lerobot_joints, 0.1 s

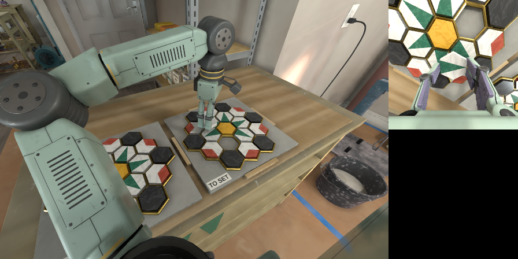R joints -22 114 73 105 63 98 49, 581 -261 83, 1 0 -100, -67 74 -1, 57. Torso joints 592. Base. Head -26 43. Camera 230 -37 419, 65 -32 -69, -44 -90 0
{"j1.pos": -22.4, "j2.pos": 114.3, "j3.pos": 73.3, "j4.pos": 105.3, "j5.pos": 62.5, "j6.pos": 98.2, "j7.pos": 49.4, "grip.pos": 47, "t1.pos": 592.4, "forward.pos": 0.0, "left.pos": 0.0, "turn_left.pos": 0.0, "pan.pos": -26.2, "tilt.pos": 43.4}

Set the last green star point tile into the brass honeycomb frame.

{"j1.pos": -19.9, "j2.pos": 114.1, "j3.pos": 71.0, "j4.pos": 110.7, "j5.pos": 60.7, "j6.pos": 97.4, "j7.pos": 31.3, "grip.pos": 41, "t1.pos": 591.1, "forward.pos": 0.0, "left.pos": 0.1, "turn_left.pos": 0.0, "pan.pos": -26.1, "tilt.pos": 43.4}
